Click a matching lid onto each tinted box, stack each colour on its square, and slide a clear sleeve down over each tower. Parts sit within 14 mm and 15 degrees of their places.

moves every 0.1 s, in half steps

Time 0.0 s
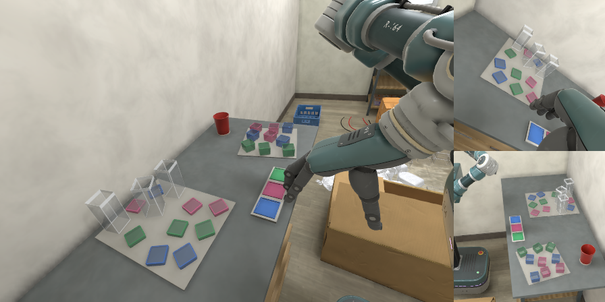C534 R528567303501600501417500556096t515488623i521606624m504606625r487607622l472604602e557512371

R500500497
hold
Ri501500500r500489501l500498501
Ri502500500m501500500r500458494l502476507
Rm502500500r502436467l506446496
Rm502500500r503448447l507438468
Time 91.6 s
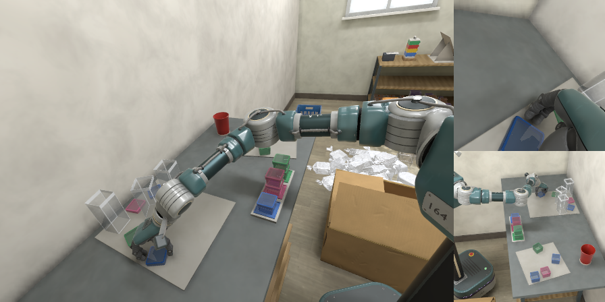C534 R429640331500600497400500498061t515509624i523585625m506585625r490540566l479539559e516576388

Rt500506500i500495500m500495500
Rt500505500i500495500m500495500
Rt500504500i500495500m500495500
Rt500499500i501500500m500499500
Rt501516498i500493499m500494499r500500499l500500499
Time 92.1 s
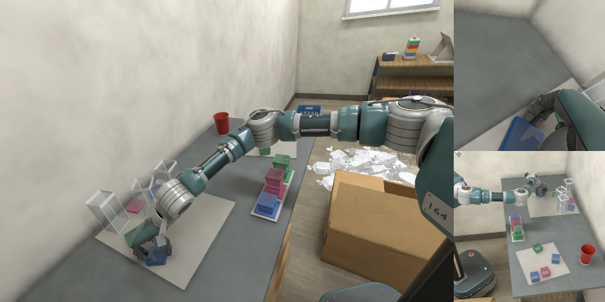C534 R429640332500600497400500498053t515512624i524581625m506581625r490540566l479539559e516576388

Rt503534493i499485498m500486497r500500497l500500498
Rt504546485i498478496m499479494l500500497
R505498504500502500500t504543486i498478496r500500497
R516490523500504500500t504544484i498475495m499476493r500500497l501501497
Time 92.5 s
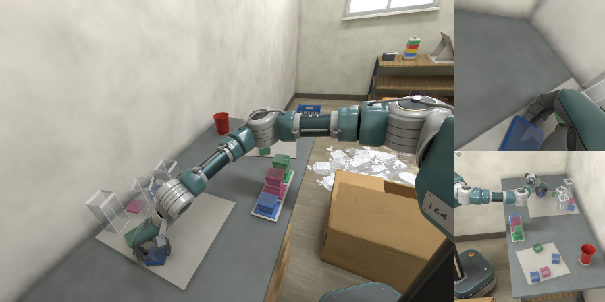C534 R429640332500600497400500498049t515516624i524580625m506581625r490540563l479539557e516576389

R529482548499508498500r500500497
R546476578499510498500t505544484r500500497l501501498
R559478600499514498500r500500497l500500498e556482583
R567482614499516498500t503525489i498482495m500484496l500500498e571482589
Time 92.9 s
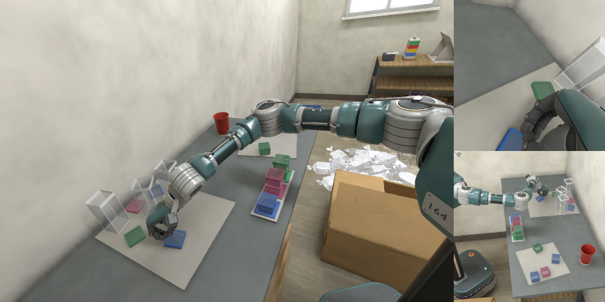C534 R437636346501600496400501506000t518553613i523560622m505559619r490540559l479540554e524573402

R566482617496516498500t501510497i498487497m500490499r500501498l500500498e578482585
R566486617498516497500t501511496i498485496m500491499l500501498e582484577
R556488595498514497500t497480510i501504502m501508506r500500508l500499507
R532494548t497485509i502502502m501505506
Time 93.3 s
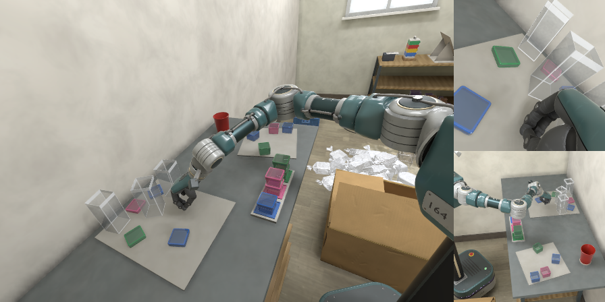C534 R449633370501600494401502517000t518553616i522559624m506553620r491540559l479540553e540570418

R510498510t497487508i501501502m501503505
Rt499497503i501498501
Rt500503501i500496500m500495500
Rt500504500i500495500m500494500
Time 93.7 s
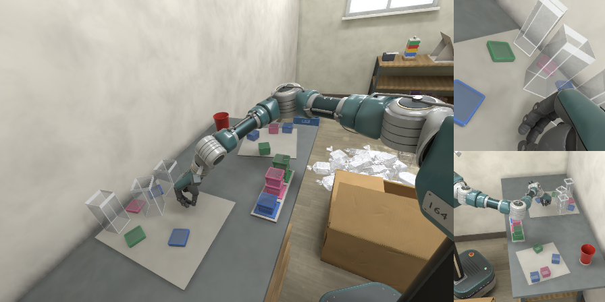C534 R450633371502600494402503518002t515540624i524559625m507555626r491540566l479539559e541570419

Rt500499500i500497500m499500500
R496490481t500490500i500504500m500509500
R487480455501500502500t500484500i500511500m500515500
R476484419502498503500t500481500i500516500m500518500
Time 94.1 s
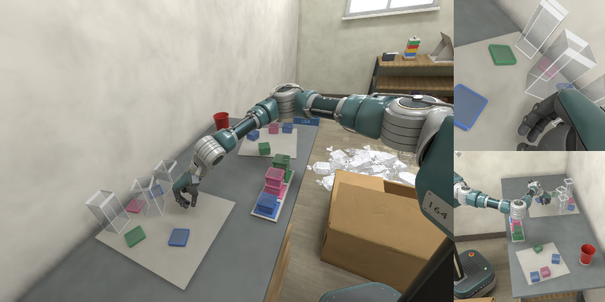C534 R449632368502600494402503518012t515534624i524561625m507561626r491540566l479539559e539570417

R467500388505498504500t500481500i500518500m500518500
R468514390t500481500i500518500m500518500
R476520414504498502500t500483500i500516500m500516500e448510444
R487516455
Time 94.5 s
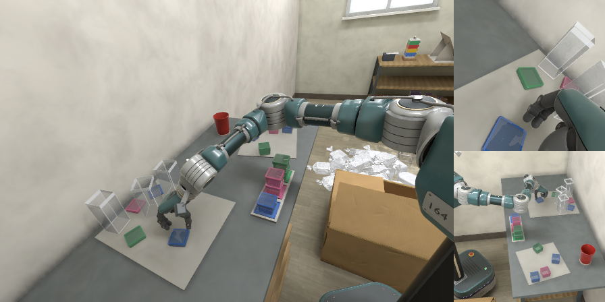C534 R443634347500600497401501516057t515511625i524583626m507583626r491540566l479539559e526572405

R496506481
hold
hold
hold
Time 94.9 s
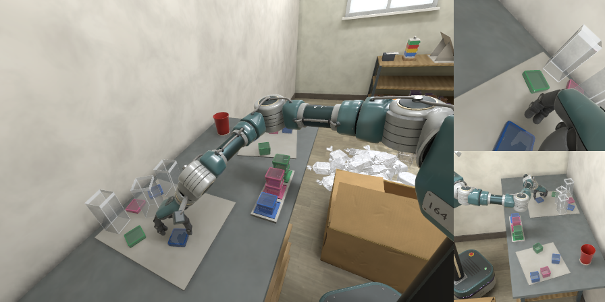C534 R442635345500600497401500516068t515505625i524588626m506588626r491540566l479539559e525572403

hold
hold
R502500496
hold
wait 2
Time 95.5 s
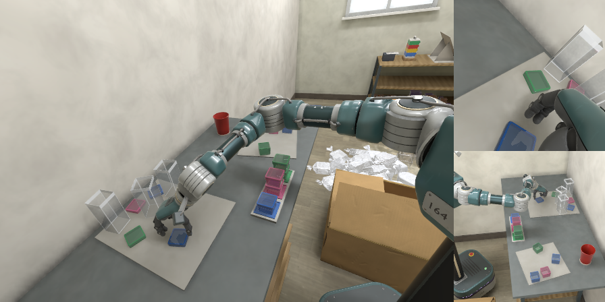C534 R442635345500600497401500516068t515505625i524588626m506588626r491540566l479539559e525572403

R504512499500498500500
R504526499500496500500
R503530500
R502520499
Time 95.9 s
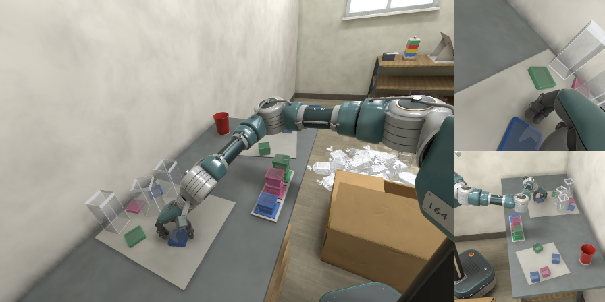C534 R442639345500600497401500514068t515505625i524588626m506588626r491540566l479539559e525574403

hold
R503502498
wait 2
Rt500505500i500496500m500495500
hold
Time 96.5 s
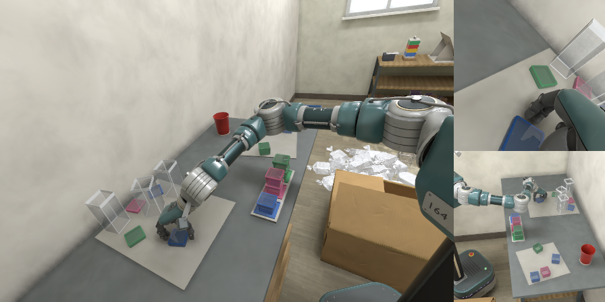C534 R442640345500600497401500514066t515506625i524587626m506587626r491540566l479539559e525575403

Ri500496500m500495500
Rt500504500i500495500m500495500
Rt500504500m500495500
Rt500504500i500495500m500495500
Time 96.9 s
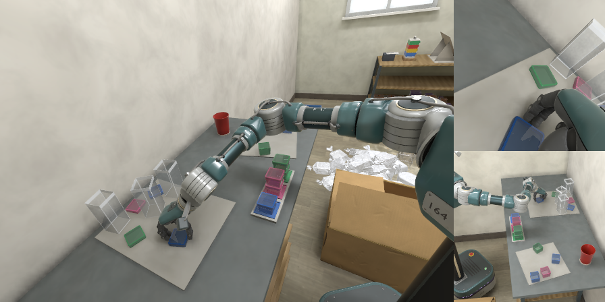C534 R442640345500600497401500514055t515511625i524581626m506581626r491540566l479539559e525575403

Rt500499500i500495500m500498500
Ri500499500m500500499
Rt501517498i499493499m500492498r500500499l500500499
Rt503536492i499486497m499484495r500500497l500500497
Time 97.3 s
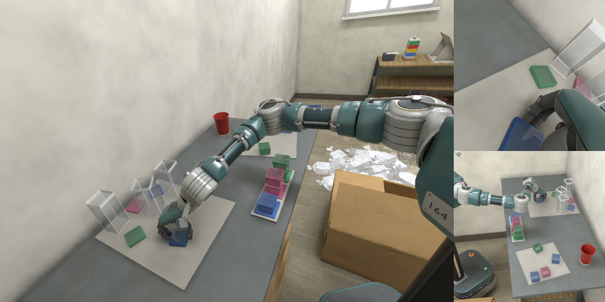C534 R442640345500600497401500514051t515512624i524578625m506579625r491540566l479539559e525575403

Rt504547485i498478495m499478493l501500497
Rr500500497
R508494511t504545485i498476495m500476493r500500497l501501498
R519484533500504500500m500475492l500500498
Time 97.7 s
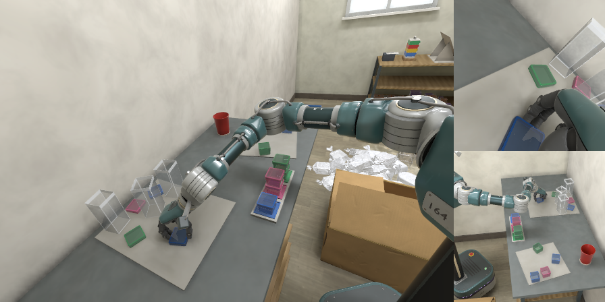C534 R443640347500600497401500514049t515514624i524578625m507578625r491540562l479540556e525575403

R534476562500508500500r500500497l500500498
R548476588497512500500r499500497l500500498
R557480607496514498500e578480572
R561482616496514498500t504546484m498476492r500501498l500501498e587478570
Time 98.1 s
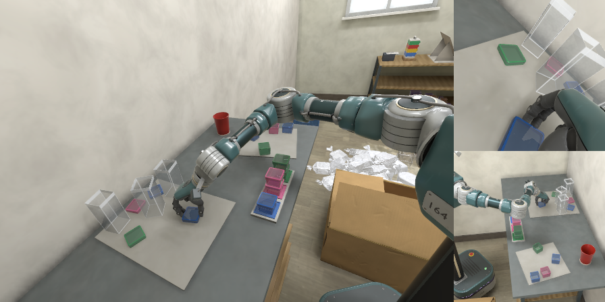C534 R452635366500600495403501523049t515514625i524578625m508578625r490540559l479540553e537572415

R561482616498514497500e589480562
R564484617498514497500e595480557
R562484618499516498500r500501498l500501499
R562486618497516500500
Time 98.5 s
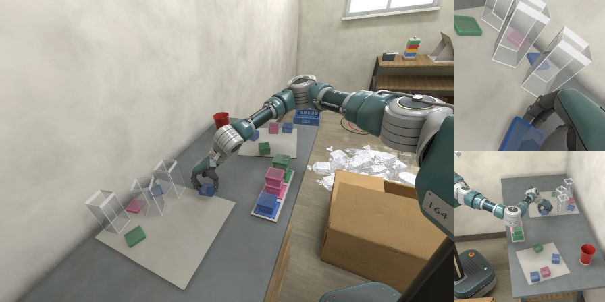C534 R465632390501600493406503533049t515514624i524578625m507578625r491541557l478541552e556567427

R564488617496514498500
R564488617496514498500r499502499l500501499
R562486618499516498500
R562486618499516498500
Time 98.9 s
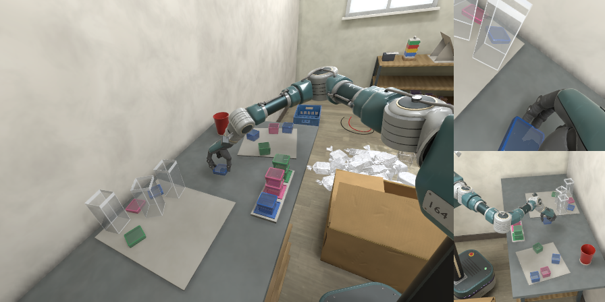C534 R477630415501600491410505543049t515514624i524578625m507578625r490543556l478542551e575564433

R561488616496514498500
R562490618496514498500
R562488618497516500500e566492502
R564488617497516500500e559496500
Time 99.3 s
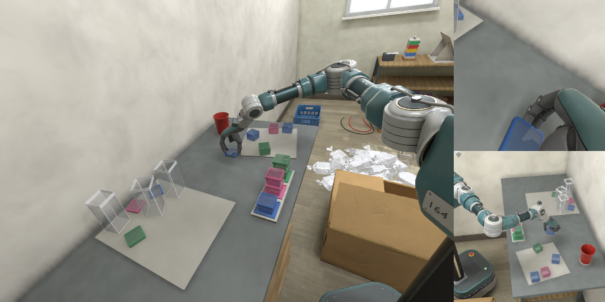C534 R489628439501599488415507552049t515514624i524578625m507578625r490543556l478542551e591561435

R564490617497514500500
R562492618497514500500
R562492618497516500500
R562490618497516500500
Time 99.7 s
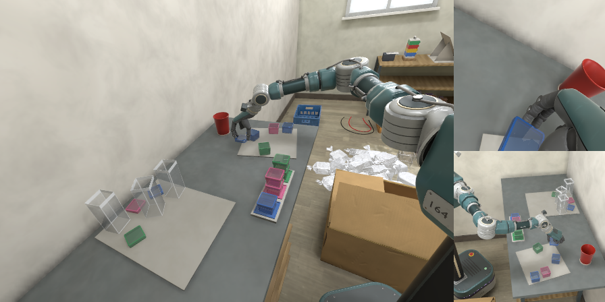C534 R501627464500599485421509561049t515514624i524578625m507578625r490543556l478542551e600560434

R562490615497514500500
R559492610500514500500e501512502
R550496594500512500500
R537500569500510500500
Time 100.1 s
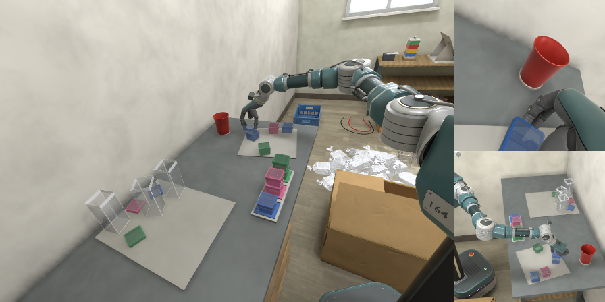C534 R512625485499599484427510567049t515514624i524578625m507578625r490543556l478542551e602561434

R523500540500506500500
R510498515
hold
R500498497
hold
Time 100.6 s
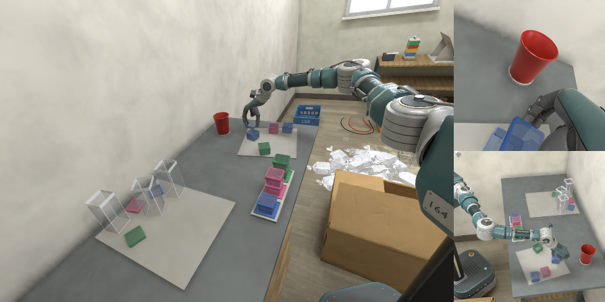C534 R514625489498599484428510569049t515514624i524578625m507578625r490543556l478542551e601562434

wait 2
R498498497
hold
Rt506546484
hold
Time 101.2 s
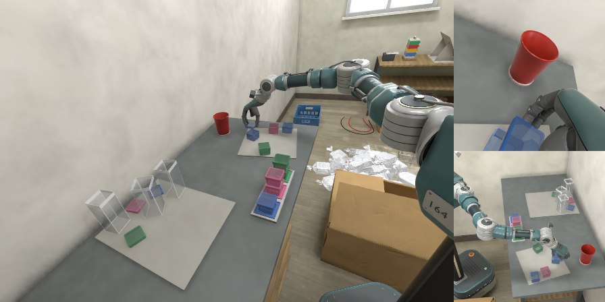C534 R513625489499599484428510569049t515514624i524578625m507578625r490543556l478542551e601562434

hold
R501512487497500500500
R499522478496500501500
R500524473
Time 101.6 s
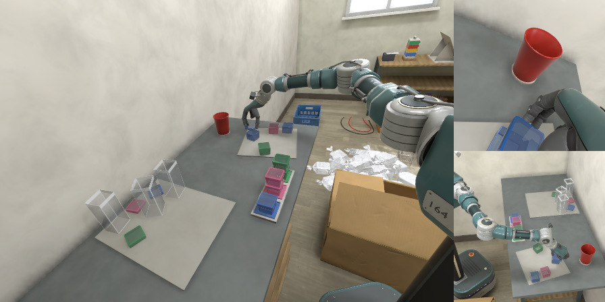C534 R513628487498598482428511569049t517514625i524578625m506578625r490543556l478542551e601562434

R501516474
R502508479t503546484
R503504483502500499500
R501508487512500499500
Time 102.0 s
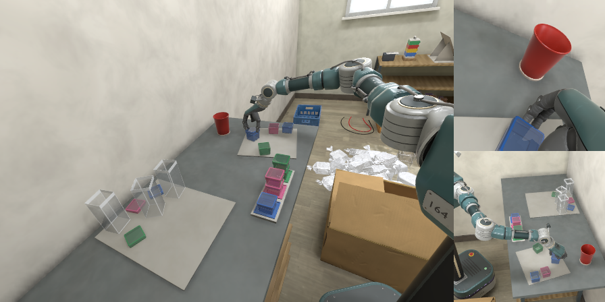C534 R514631483498598482428511569049t517514625i524578625m506578625r490543556l478542551e603561434

R500512490522500499500
R500518493522500499500
R501522494514500500500
R502524496
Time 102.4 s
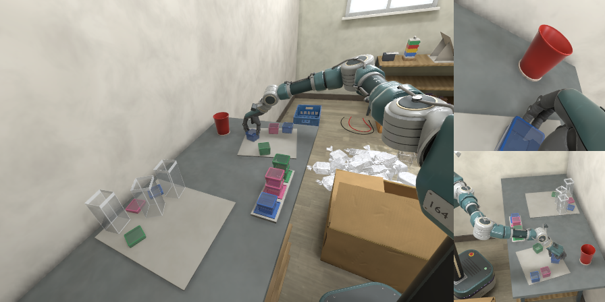C534 R514633483498600495428502569049t517514625i524578625m506578625r490543556l478542551e604559433

R502528496t502546484
R502526499499498498500
R502526499
hold
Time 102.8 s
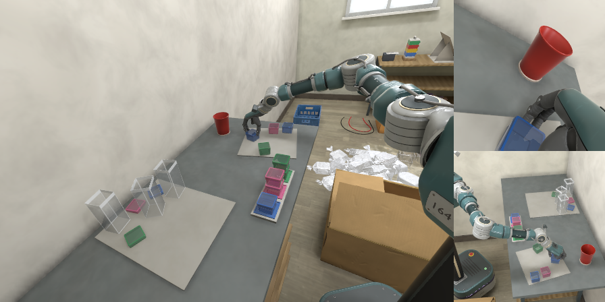C534 R514634483497600496428501569049t516513624i524578625m506577624r490543556l478542551e604559433

hold
R502502496
R503478493
R500456480502492499500
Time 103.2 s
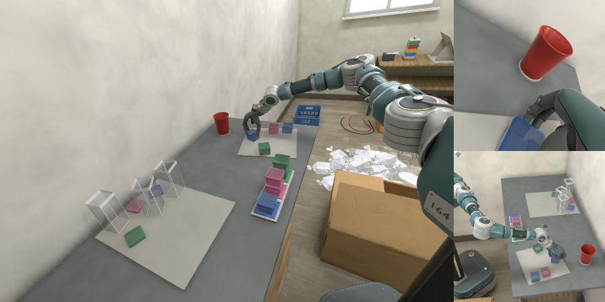C534 R514633483499600495428502569049t515513624i524578625m506577625r490543556l478542551e604559433

R500436456501482502500e533500494
R500432417500466500500t505546484
R497436389500452500500
R494444371500442500500
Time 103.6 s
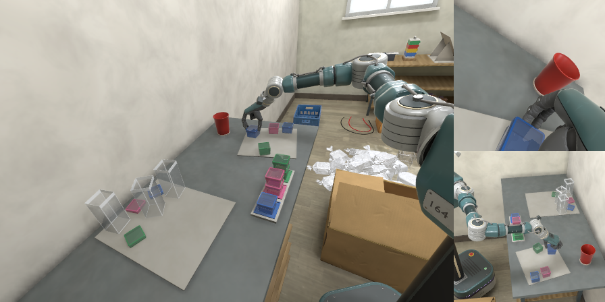C534 R513620469499600496415502552049t515513624i524578625m506578625r490543556l478542551e613558431

R494452364498438501500
R494458361497436500500e518510494
R493464360497436500500e510514497
R492468358497436500500e497518502
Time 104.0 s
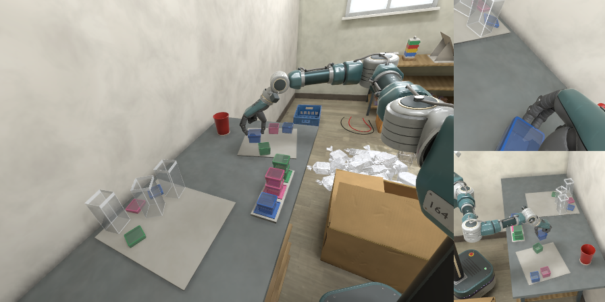C534 R513612441501600495401502511049t515513624i524578625m506578625r490543556l478542551e618559430

R493472355498436501500e486514505
R491476354498434501500e474512509
R493482355499434498500e465512513
R493486355499434498500e452510515
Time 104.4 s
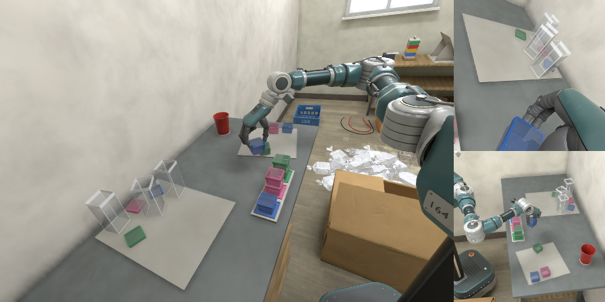C534 R512607413503600496406502466049t515513624i524578625m506578625r490543556l478542551e614561431

R493492353497434500500e437506515
R493500353497434500500e426506516
R493508355498436501500e412508514
R494526364500440500500t506546484i498476494
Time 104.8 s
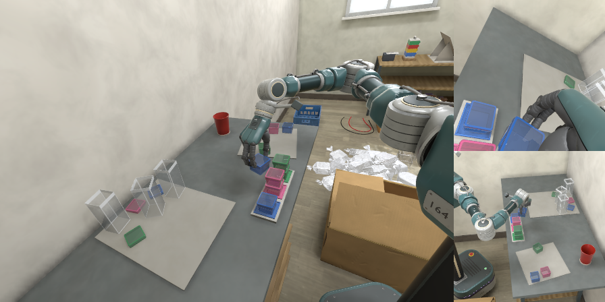C534 R511606383505600497431501428049t515513624i524578625m506578625r490543556l478542551e599562434

R497544379499446498500
R500552417499462498500
R499550454498480501500
R501532484
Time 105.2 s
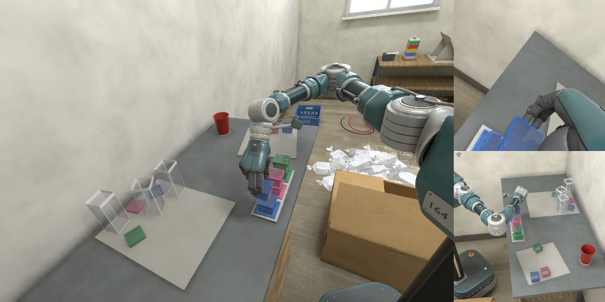C534 R511616365506600498454501411049t518513624i524578625m506577625r490543556l478542551e584563434

R504512495
hold
R502498499500500500500
R502500499
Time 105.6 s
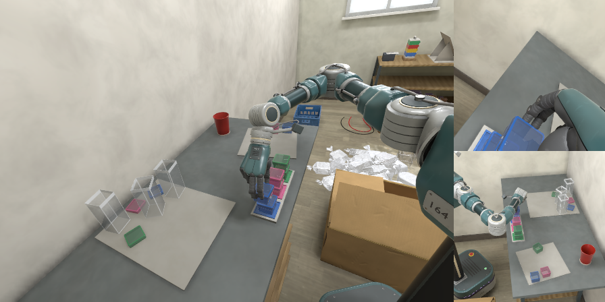C534 R511617365506600498454501411049t518513624i524578625m506577625r490543556l478542551e584563434

R510504503499496498500t502546484
R519510506499492498500
R519514506
R514514502500496500500
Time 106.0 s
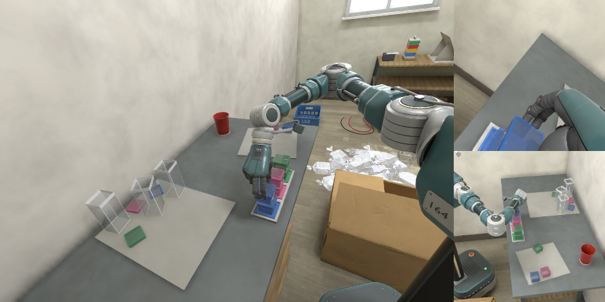C534 R513619366507600497458501409049t517513624i524578625m506577625r490543556l478542551e586563434

R507514500
R504512499
R502506499
hold
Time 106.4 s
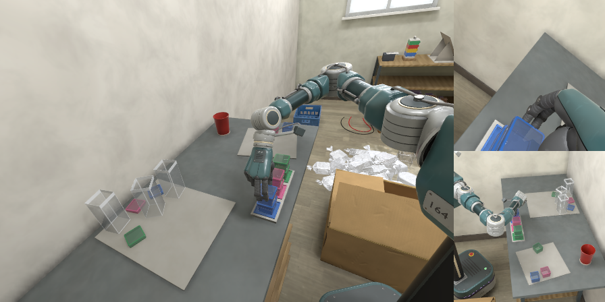C534 R514622367507600497459501409049t517513624i524578625m506577625r490543556l478542551e587563434

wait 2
Rt501536491i498482497m499482495
Rt500513499i499494500m500494499
Rt500499500i500501500m500501500
Rt500499500i500501500m500501500
Rt500499500i500502500m500502500
Rt500499500i500502500m500502500
Rt500495500i500506500m500505500r500499501l500499501
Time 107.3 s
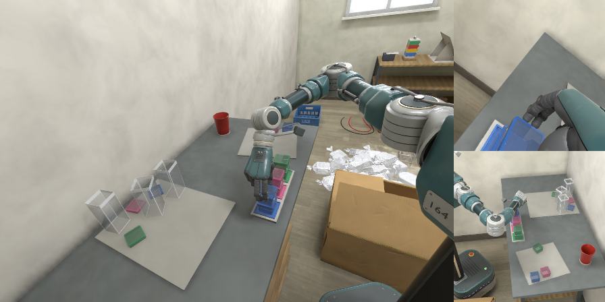C534 R514622367507600497459500409055t517510625i524580626m506580625r490543556l478542551e586563434

Rt499491499i500510500m500510500r500499502
Rt499494500i500508500m500508500r500498506l500499504
Rt499498500i500503500m500504500r500499504l501498506
R500496500500502500500t499502500
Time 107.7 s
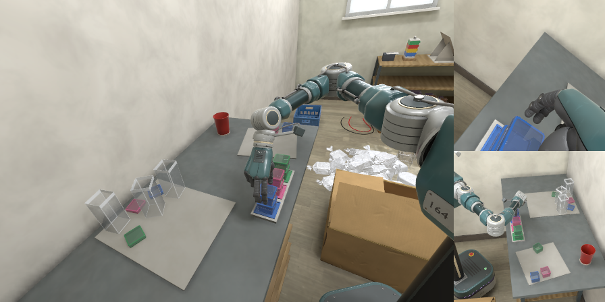C534 R514622367507600497459501409071t516503624i524589626m506588625r490541560l478540554e586563434

R495478506500508500500r500498503l500500503
R486456518500516500500r500498503l500500502
R472434533501528502500r500499503
R459422546501538502500r500500502
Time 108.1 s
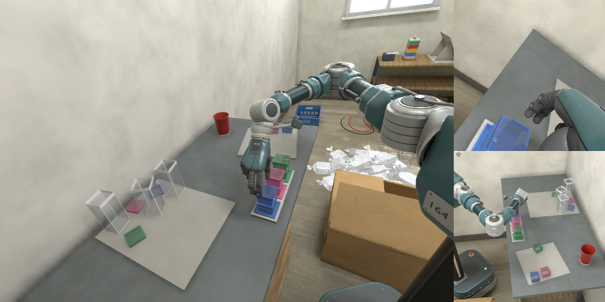C534 R510614370507600497449501414068t516505624i524588626m506588625r490539564l478540558e588562435

R452416554501546502500l501500501
R450418558501550502500r500501502
R450424558501548502500
R452430554503546500500l500499501
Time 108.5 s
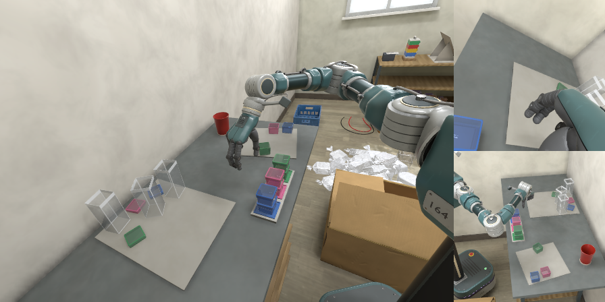C534 R500598382504600496423501436068t516505624i524588626m506588625r490540566l479540559e589562435

R463444541503536500500
R475460527503526500500
R488480514501514502500
hold
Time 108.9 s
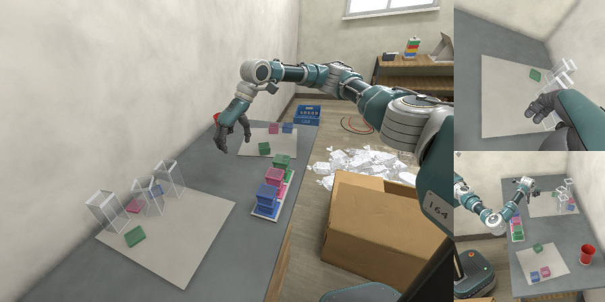C534 R493589389503600496412501453068t515505624i524588626m506588625r490540566l478539560e585562434

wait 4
R503500498
hold
hold
R503498498
hold
B501501500
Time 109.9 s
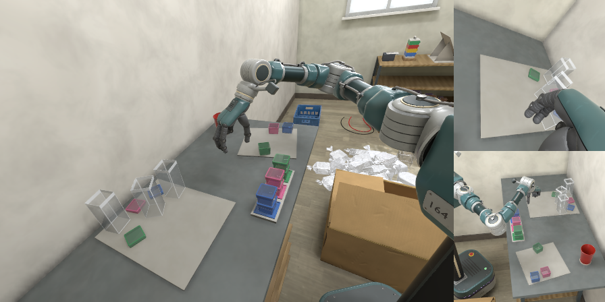C534 R493590389503600496412501453068t515505624i524588626m506588625r490540566l478539560e586562434

B506505499
B515514498
B527525497
R497500492 B537535496
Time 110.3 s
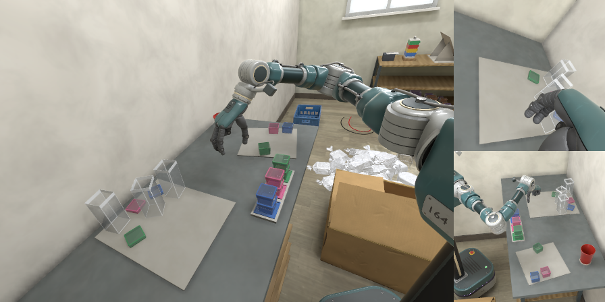C534 R490589385503600496412500453068t515505624i524588626m506588625r490540566l478539560e582562429

B543541495
B546543494
B545542494
B542539494
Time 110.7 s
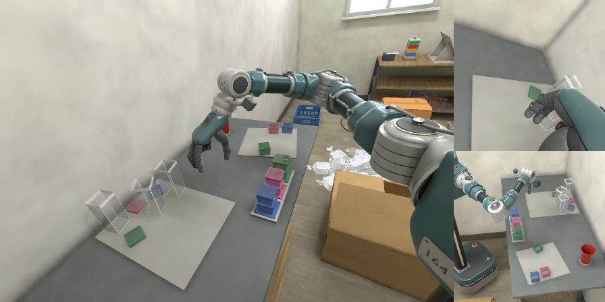C534 R475589366503600497411501455068t515505624i524588626m506588625r490540566l478539560e568562410

B535533495
B526524496
B514513498
hold
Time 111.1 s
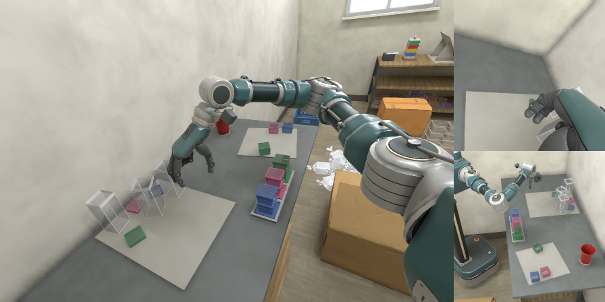C534 R465590355503600497410501456068t515505624i524588626m506588625r490540566l478539560e560562398

hold
hold
hold
hold
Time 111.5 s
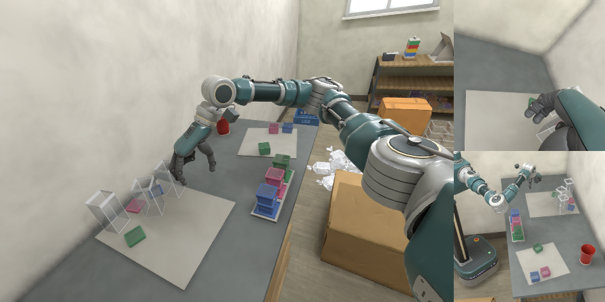C534 R466590356503600496410501456068t515505624i524588626m506588625r490540566l478539560e560562399

hold
hold
hold
R483494497500512500500
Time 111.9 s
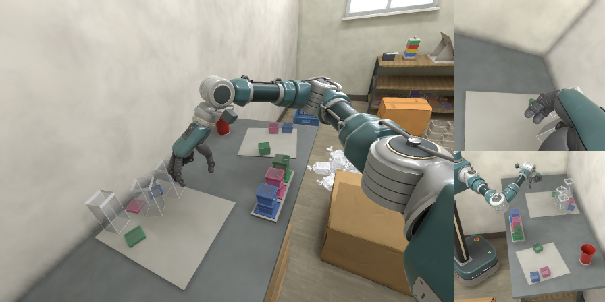C534 R465590356503600496410501456068t515505624i524588626m506588625r490540566l478539560e559562398

R459494495500526500500
R431510490500544500500
R413530488500556500500
R403542488501562502500
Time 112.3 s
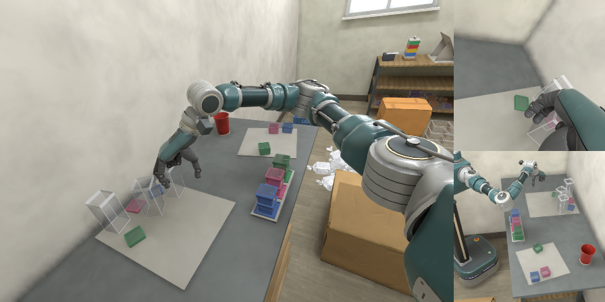C534 R453592354502600496402501482068t515505624i524588626m506588625r490540566l478539560e548562397

R401550489501564502500
R401556489501564502500
R403560488501562502500
R406564489503562500500e396518454
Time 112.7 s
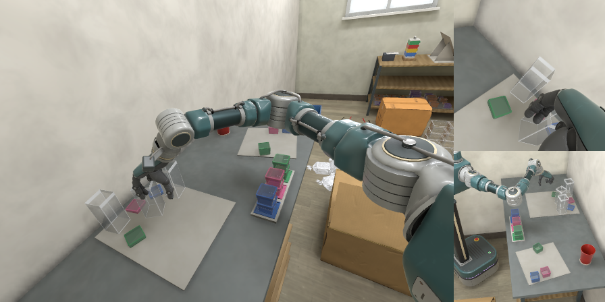C534 R432603352500600496403501525068t515505624i524588626m506588625r490540566l478539560e528566391

R407568490503562500500
R407570490501560502500
R411578489501558502500
R423582491503552500500
